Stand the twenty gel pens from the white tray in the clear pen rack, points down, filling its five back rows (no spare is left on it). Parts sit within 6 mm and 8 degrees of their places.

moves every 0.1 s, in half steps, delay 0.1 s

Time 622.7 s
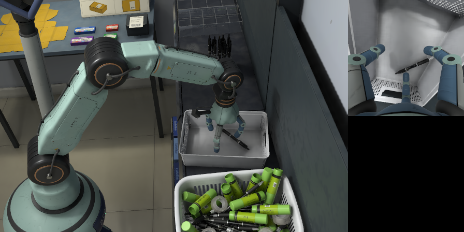C544 R518737469493600499536504593084t500444647i541524646m460523646e445644448

R502464502500494500500t500509500i490494491m510494490
R504466504502486500500t500509500i488493488m511494489
R507474509502476500500t500511494i490494491m510494492
R509480511502466498500t500512490i491494495m509494496
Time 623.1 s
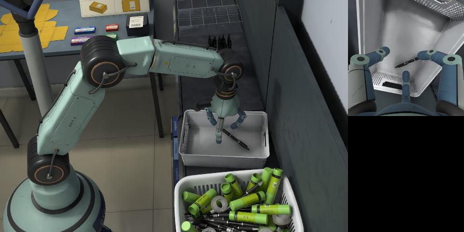C544 R519730470493600499526503597055t500456646i527516634m473516634e443643448

R511484513502458498500t500512487i492495498m508495498
R510486515502456498500t500512491i495497500
R512490515502454498500t500509495i496498500
R512490515502454498500t500507498
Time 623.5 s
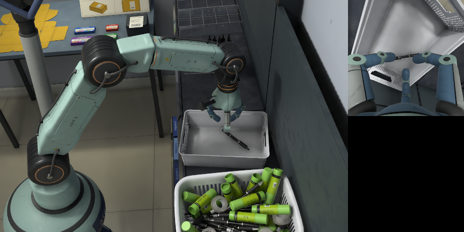C544 R521727473495600499493501600034t500471633i520511633m481511632e444644449

R512488515502454498500t500505499
R510488515502454498500t500505500
R510488515502454498500t500495501i498499499m502499500
R510488515502454498500t500503500i500500499m500500501
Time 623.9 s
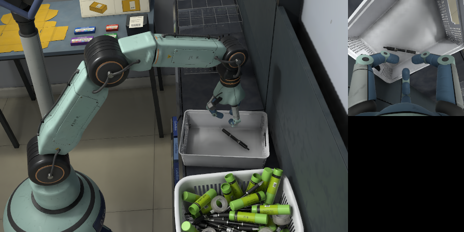C544 R524724476497600500459499591029t500476633i519511633m481511632e445645450

R512488515500454498500i501500500
R513488513500454498500t500505499i501501500m499501500
R513488513502454498500
R511490513502456498500
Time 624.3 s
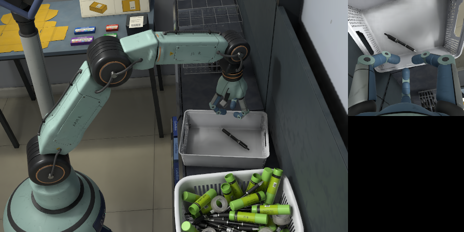C544 R527721479499600500430499572028t500478633i519511632m481511633e447646452

R511490513500460498500
R509490513500464498500
R505494509500474498500
R504496504500486500500
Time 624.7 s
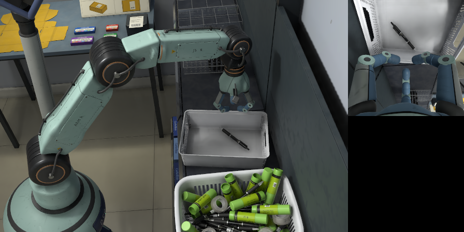C544 R529720482500600500414500551028t500478632i519511632m481511632e447647453

R502498502500494500500
hold
R500500500
hold
R500502498
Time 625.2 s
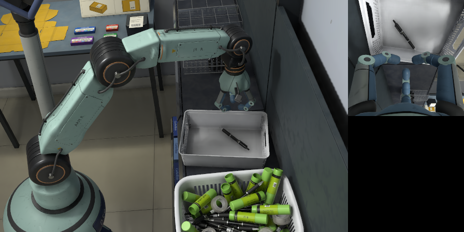C544 R529719482500600500413500549028t500478632i519511632m481511632e448648453

R503514494500498500500t500502499i497498499m503498499
R507530489500494500500t500503500i498498500m503498500
R512552479500492500500t500502499i497498498m503498498
R515572469500490500500t500501501i499499501m501500501
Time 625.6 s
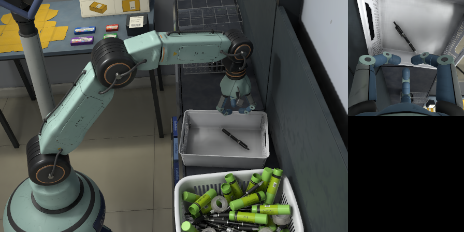C544 R530726480500600500411500545023t500480632i517510632m483510632e449649452

R516586465500488500500t500501499i497499499m503499499
R516586467500488500500t500499501i501501501m499501501
R511576475500492500500t500500501i500500501m500500501
R506564485500496498500t500500501m499500501
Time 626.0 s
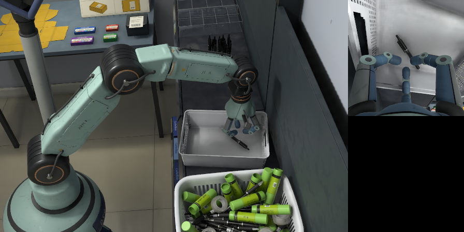C544 R533744473499600500408499538022t500480632i516510632m484510632e455653451

R501548492500498498500
R500530498
R500518500
R500510500
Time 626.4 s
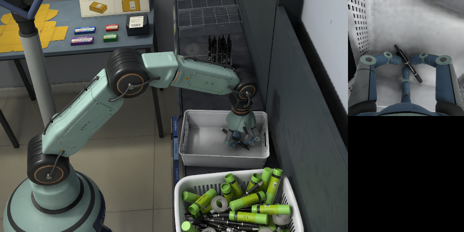C544 R534751472500600500407500538022t500481632i516509633m483509633e456655451

R500506500
hold
hold
Rt500503502i495497500m505497500
hold
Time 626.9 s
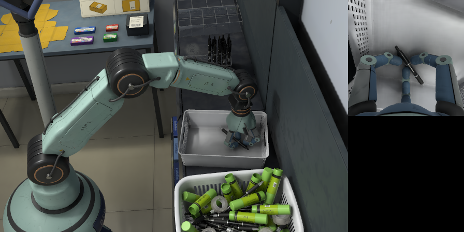C544 R534751472500600500407500538019t500483631i516509633m484509633e456655451

hold
Rt500502501i500500499m505497499
Rt500503501m501500499
hold
Rt500503501
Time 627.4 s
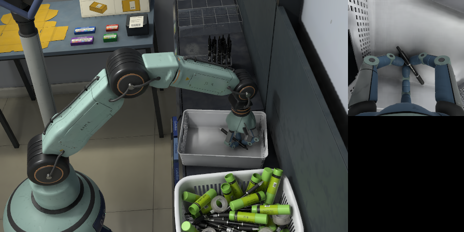C544 R534751472500600500407500538014t500488631i515509633m487508634e456655451

hold
Rt500502501
Rt500503501
hold
hold
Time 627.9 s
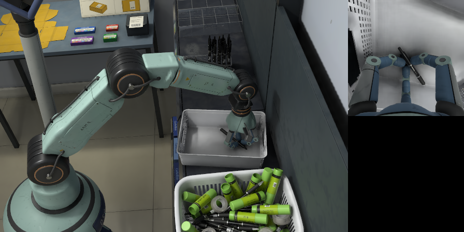C544 R534751472500600500407500538012t500491631i516510633m487508633e457655451

Rt500503501i499498499
hold
Rt500503501
Rt500503501i499498499
Rt500499501
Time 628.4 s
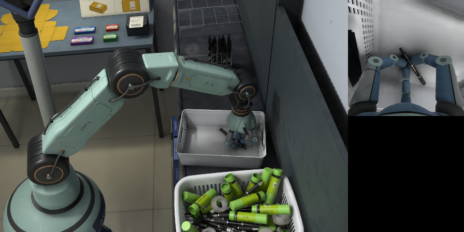C544 R534751472500600500407500538012t500493631i517511634m487508633e457655451

Rt500500499i495496496m504497497
Rt500502498i491493494m507495495
Rt500505497i489493493m509495494
Ri490493494
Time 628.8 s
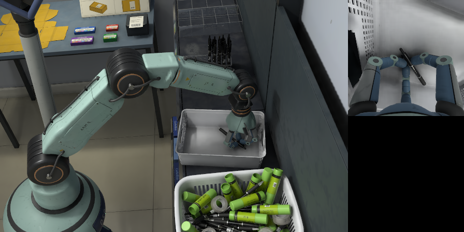C544 R534752472500600500407500538008t500493631i516510632m491505630e457655451

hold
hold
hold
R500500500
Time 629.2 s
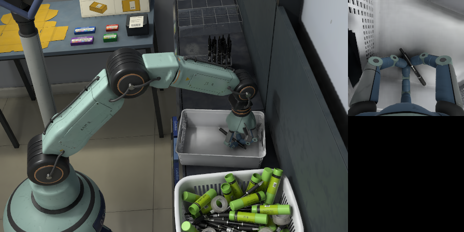C544 R534751472500600500407500538006t500493631i516510632m493504629e457655451

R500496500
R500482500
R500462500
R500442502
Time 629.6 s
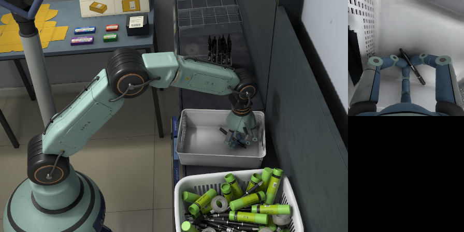C544 R534749472500600500407500538006t500493632i515510632m492504630e455654450

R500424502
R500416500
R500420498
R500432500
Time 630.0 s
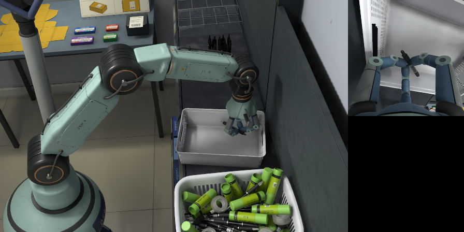C544 R534732472500600500407500538006t500493632i515510632m492503630e452650449

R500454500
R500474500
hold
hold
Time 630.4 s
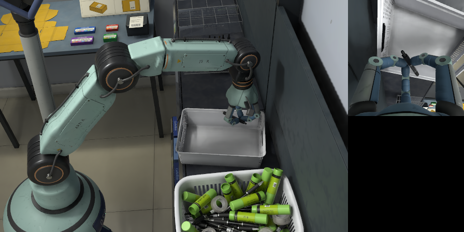C544 R534723472500600500407500538006t500493632i515510632m492503630e451649449

hold
hold
R496498516498504500500
R490496535494508497500
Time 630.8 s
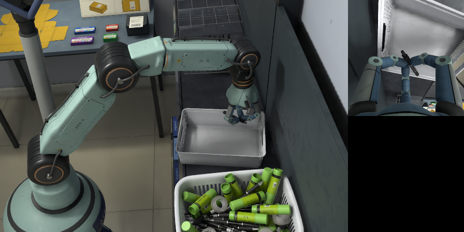C544 R533723473500600500408500539006t500493632i515510632m492503630e451649450

R481494564489510493500
R474492592483512486500
R466490615474510477500
R458490628467504466500
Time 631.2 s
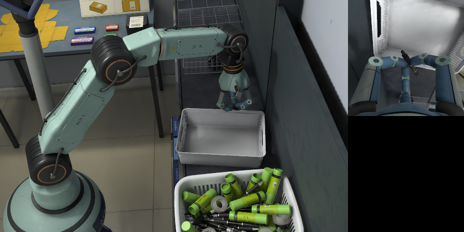C544 R529722491510599486412515545006t500493632i515510632m492503630e446648460

R458490630463496454500
R459490622460486445500
R462488613460476439500
R467488603462468438500
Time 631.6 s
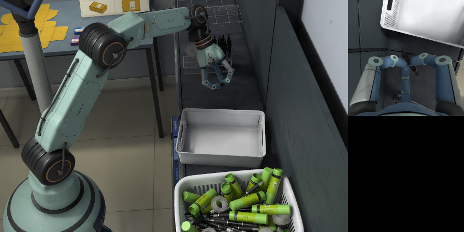C544 R521719516547579462423559526006t500493632i515510632m492503630e436649477

R472490594464460438500
R475490586466452440500
R476490578472446443500
R476492574473442447500
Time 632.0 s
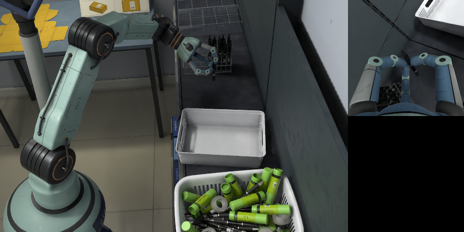C544 R517716535587539470455588486006t500493632i515510632m492503630e427650487

R478492572477436451500
R480492570481432456500
R481492568484428458500
R481496564488428465500
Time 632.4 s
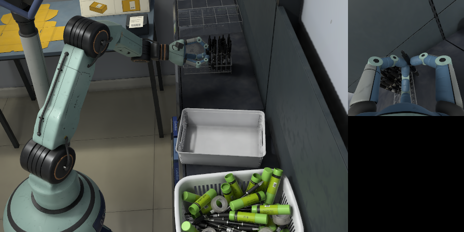C544 R512713552599505513501592461006t500493632i515510632m492503630e426649487

R482500556491434473500
R483500546492444481500
R487500531493458487500
R494500515497474492500
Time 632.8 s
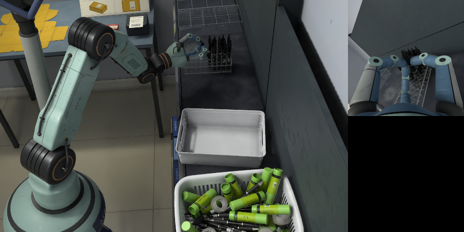C544 R508712564585493552531587462006t500493632i515510632m492503630e430649484

R499500506498486496500
hold
hold
hold
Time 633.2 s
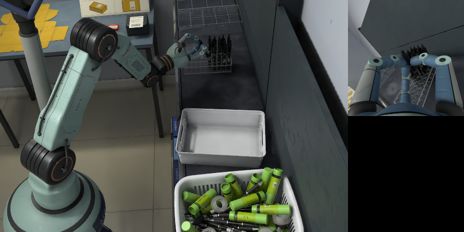C544 R507712565581492557535586463006t500493632i515510632m492503630e431649483

hold
R502498500
R504498500
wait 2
Ri492493494m505500497
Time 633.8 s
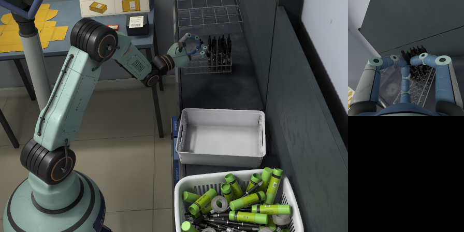C544 R508712565582492557535586463006t500493632i515510632m492503630e431649483

hold
R500498500498500500500
R500498498496500502500
R502496500489498507500
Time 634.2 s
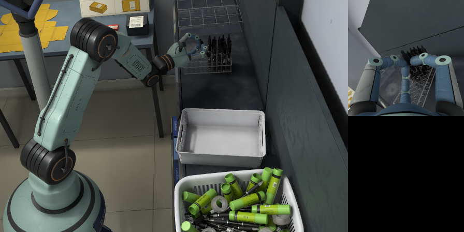C544 R508712565582493557534586462006t500493632i515510632m492503630e431649482

R504494502481496512500
R508494503476494514500
R511498507474494515500
R515502512474494515500
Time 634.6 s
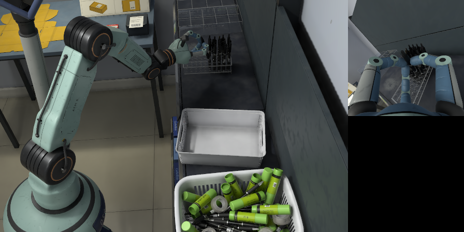C544 R510712566579510560527582450006t500493632i515510632m492503630e428644477

R515502514476494516500
R515502514481494512500
R511502509487496509500
R505502507491498505500
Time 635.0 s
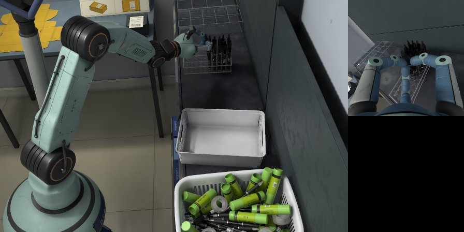C544 R513713569575526560522576439006t500493632i515510632m492503630e428643475

hold
hold
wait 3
R500502500
hold
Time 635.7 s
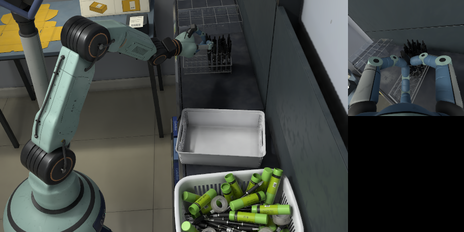C544 R513713570575528560522575438006t500493632i515510632m492503630e428643475

hold
hold
R500504500
R502508502
R504516502500500502500
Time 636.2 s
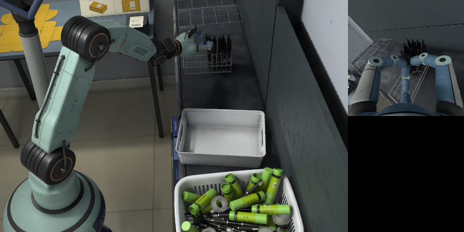C544 R513714570575528560522575438006t500493632i515510632m492503630e428643475

R504520502
R502524502500500502500
R502526504498500502500
R504524504496500504500
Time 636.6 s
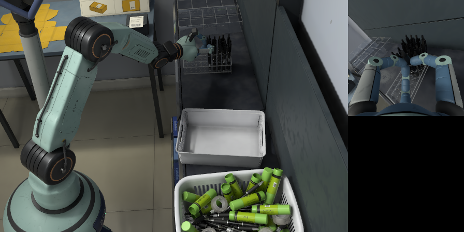C544 R513719570574529560521575438006t500493632i515510632m492503630e430645477

R506520505495500506500
R506520505495500506500
R504520502495500506500
R502514502
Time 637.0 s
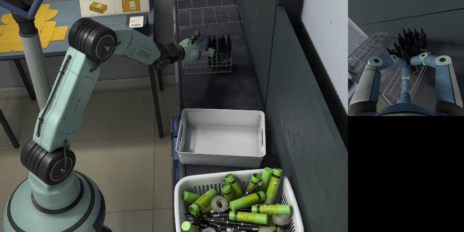C544 R515724571573534559518574435006t500493632i515510632m492503630e431647479

R500510500
hold
R500502500
hold
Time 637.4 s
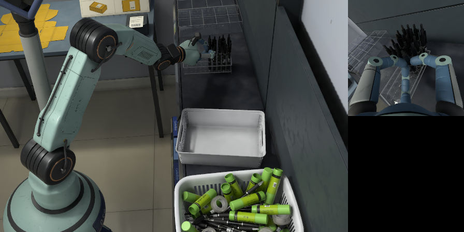C544 R515725571573535559517574435006t500493632i515510632m492503630e432647479

hold
Rt500502498i496496497m503500499
Rt500500499i499500500m501500500
Rt500498500i502501500m498501500
Rt500496500i504502500m496502500
Rt500486501i509505500m491505501
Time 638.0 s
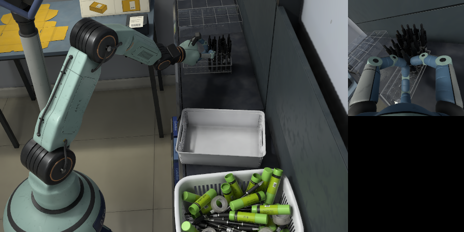C544 R515725571573535559517574435008t500492632i516510632m491504630e432648479

Ri507503500m492506502
Ri502501500m493505502
Rt500497500i497497501
R498500498m498502501
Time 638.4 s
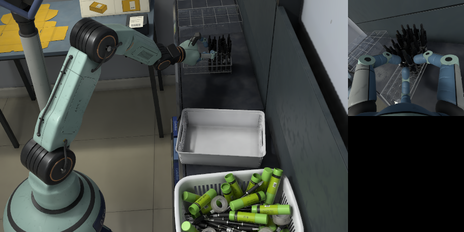C544 R515725571573535559517574435028t500478633i522513632m483509631e432648479

R494500495i498498500
R489498491
R480492484
R470484477500500502500
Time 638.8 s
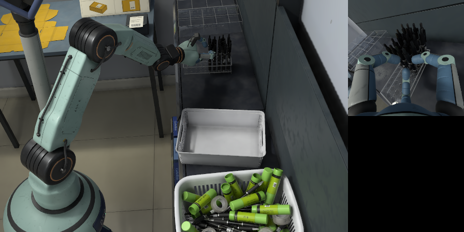C544 R513725570573535559517574435027t500478633i519511633m482511632e430646478

R465472472
R468462477498504502500
R475460485498508504500
R482464498497512506500
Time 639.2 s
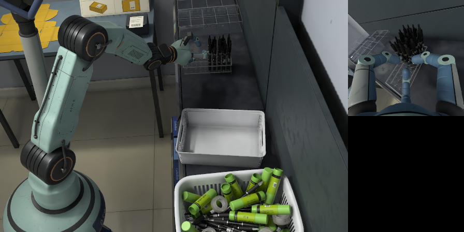C544 R506718565574536557515574434027t500478633i519511632m482511632e424639472

R489472509497518510500
R492480519495522512500
R493484525495524513500
R493488529494528517500
